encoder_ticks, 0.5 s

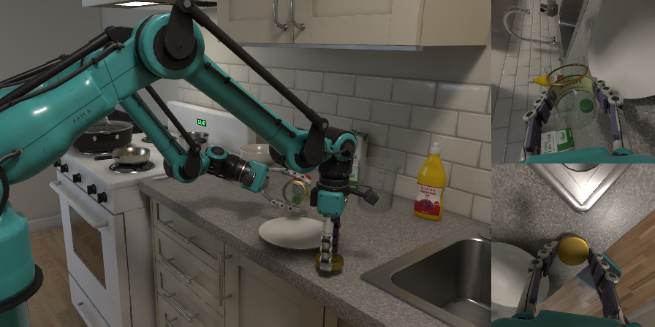R joints 8 59 127 0 90 -129, 691 -276 39, 0 0 -100, -86 -51 0, 59. L joints -4 69 143 64 47 37, 819 -45 90, 63 -71 -32, -45 1 -89, 68. Torso joints 277. Camera -9 -889 507, 58 77 -27, 80 -60 0
2144,2718,3497,2049,3068,583,59,2005,2835,3680,2778,2588,2474,68,277

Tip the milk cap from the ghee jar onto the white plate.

2146,2743,3517,2049,3069,581,83,1988,2846,3681,2751,2540,2372,56,277
